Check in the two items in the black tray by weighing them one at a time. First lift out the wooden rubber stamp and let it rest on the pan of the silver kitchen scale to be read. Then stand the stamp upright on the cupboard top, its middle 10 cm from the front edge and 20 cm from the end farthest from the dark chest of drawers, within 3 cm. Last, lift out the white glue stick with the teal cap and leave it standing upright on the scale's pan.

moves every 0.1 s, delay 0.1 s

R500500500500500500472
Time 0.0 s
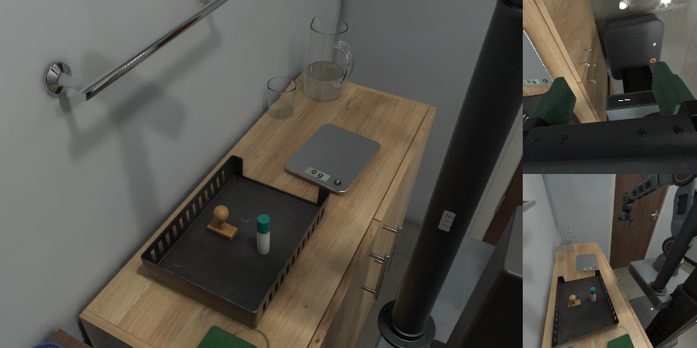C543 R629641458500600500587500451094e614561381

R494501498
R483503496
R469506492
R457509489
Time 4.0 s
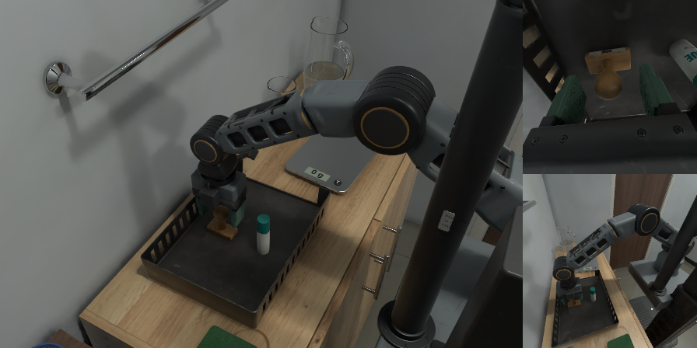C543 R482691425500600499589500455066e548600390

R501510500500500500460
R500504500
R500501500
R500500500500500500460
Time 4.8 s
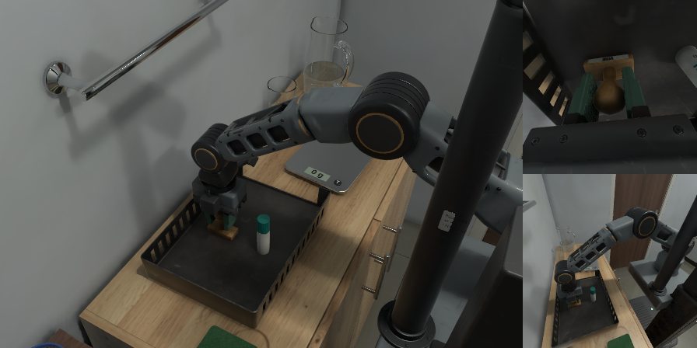C543 R482695425500600499589500455030e547603391

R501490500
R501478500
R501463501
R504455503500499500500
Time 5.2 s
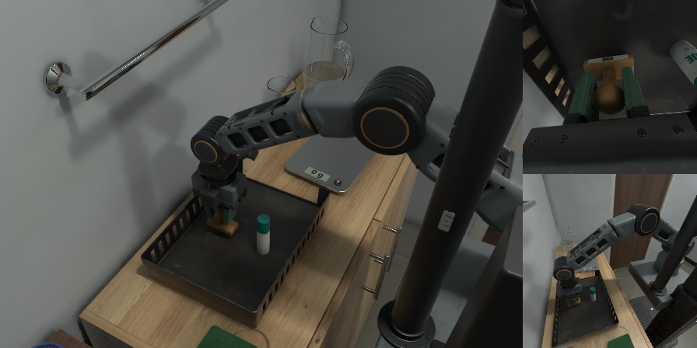C543 R482689425500600500589500455029e548600390

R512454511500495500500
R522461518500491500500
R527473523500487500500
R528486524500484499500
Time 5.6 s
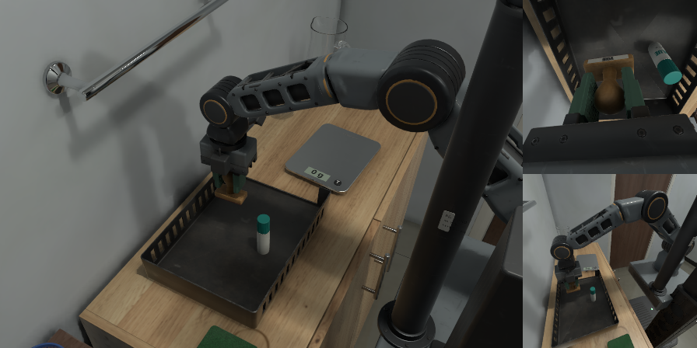C543 R489671430499600500593501463029e555590390

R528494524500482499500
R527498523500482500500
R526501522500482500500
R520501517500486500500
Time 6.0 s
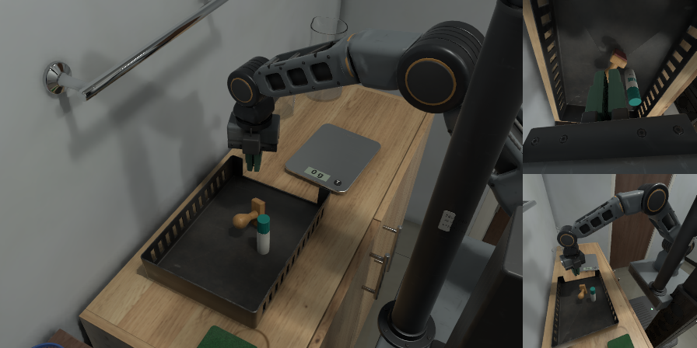C543 R501668440500600500599500489000e562585393

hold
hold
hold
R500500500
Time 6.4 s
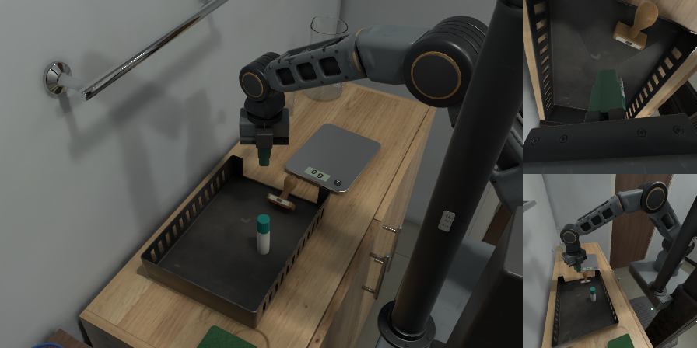C543 R504669443500600500600500498000e565584395

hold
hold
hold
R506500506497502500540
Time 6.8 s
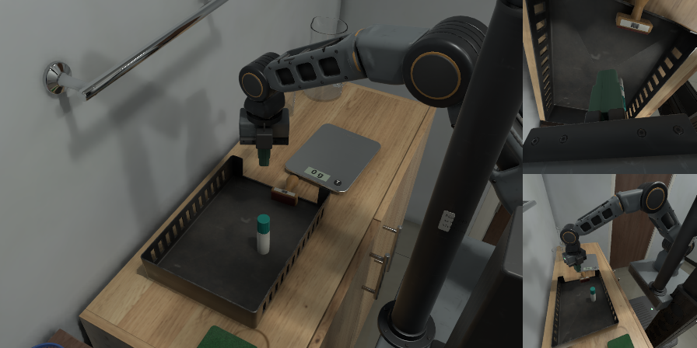C543 R505669443500600500600500498000e564584395

R511500512493504500540
R515500516489506501540
R516500515487507501540
R515499515486508502540
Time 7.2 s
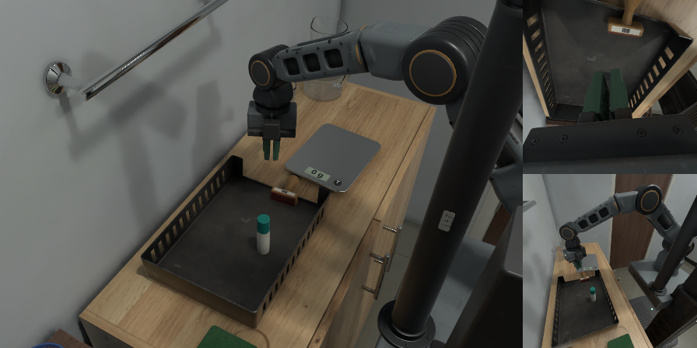C543 R509669448499599488600500491011e566586399

R513499514485509502539
R513499513485509502500
R513500512486508502500
R512501513486508503500
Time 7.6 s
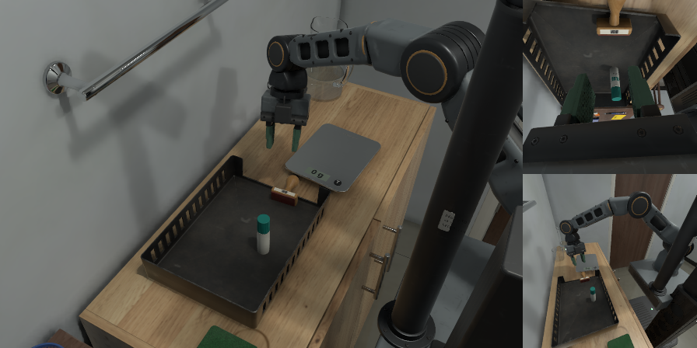C543 R515668454493594467598500479047e568591408

R511504513486509504500
R511508512486509504500
R511512511487508504500
R508519509487508505500
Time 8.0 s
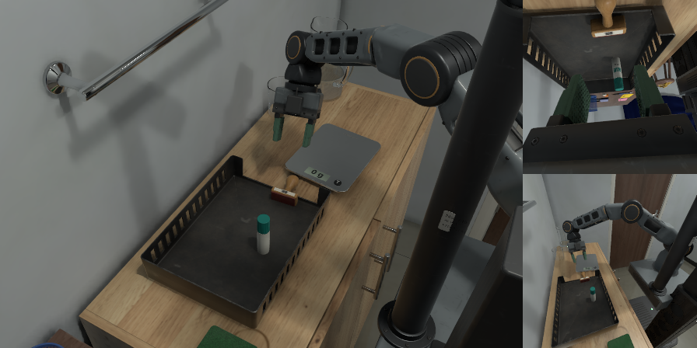C543 R520670459482585450594500466055e572599416

R506524507488507505500
R503522504493504503500
R501517501
R500509500
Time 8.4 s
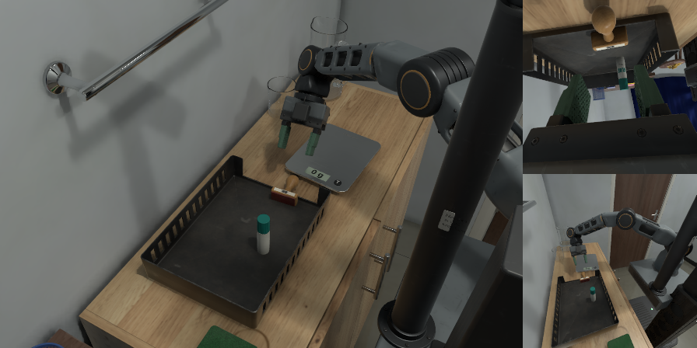C543 R522679462473576441591500459055e574609423

hold
hold
hold
R499510496
R498520493
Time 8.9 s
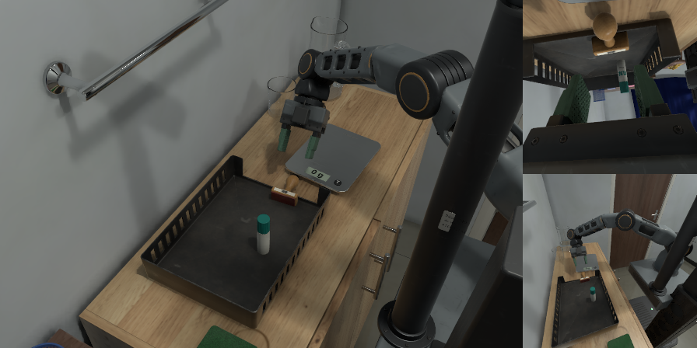C543 R522681462473576441591500459055e573611423

R497528490
R497531490500499500500
R497530492
R498524495501500500460
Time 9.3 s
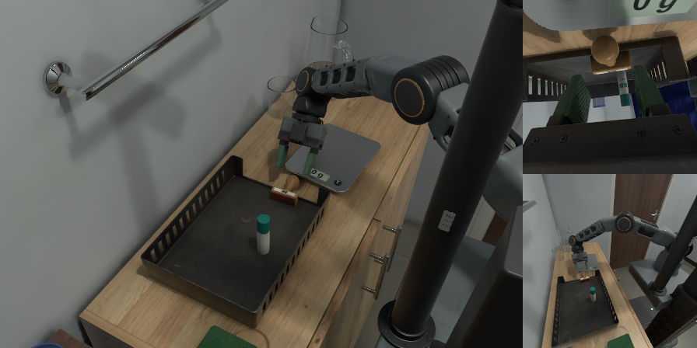C543 R521692458474576441592500460055e572614423

R499517496500500500460
R499511497500500500460
R499506499
R500501499500500500460
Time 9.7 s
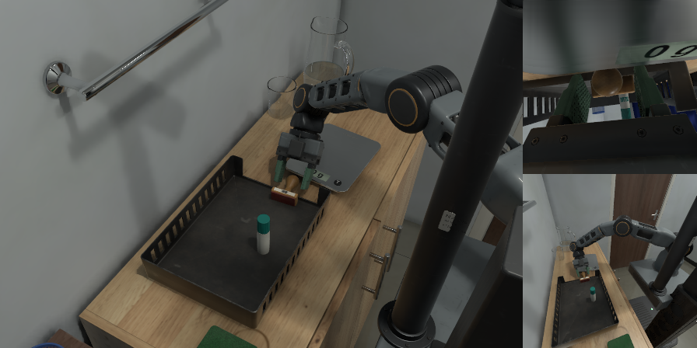C543 R520700457474576441592500460051e570618424

R500500500500500500460
R500500500500500500467
hold
hold
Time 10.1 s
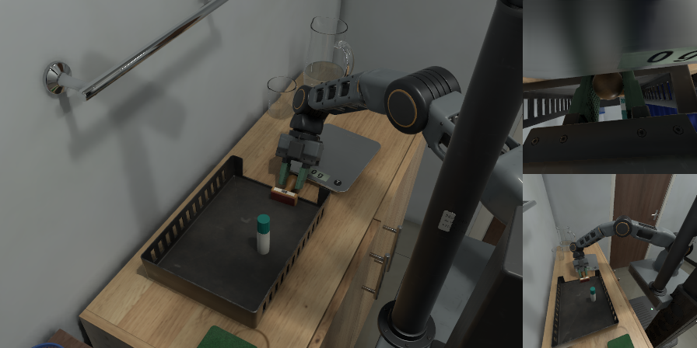C543 R520701457474576441592500460029e570619424

hold
R500489500
R500477500501500500500
R500463500503500499500
R501455501505500498500
